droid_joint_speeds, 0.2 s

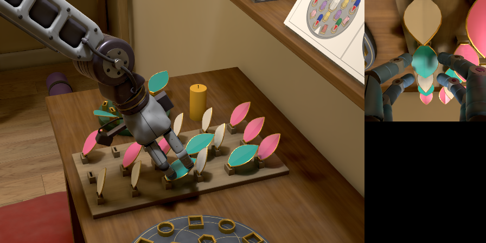R joints 81 18 117 -12 18 -70, 394 -572 69, 1 -46 -89, 100 0 0, 36, tips 18 -26 146, 18 26 146, -18 26 146, -18 -26 147. Torso joints 198. Base. Camera -421 -296 678, 80 -29 -52, -34 -94 0

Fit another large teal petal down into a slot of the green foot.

[0.01, 0.11, -0.02, -0.06, -0.09, 0.05, 0.71, 0.000, 0.000, 0.000, 0.000, 0.000, 0.000, 0.000, 0.000, 0.000, 0.000, 0.000, 0.000, 0.000, 0.000, 0.000, 0.00]
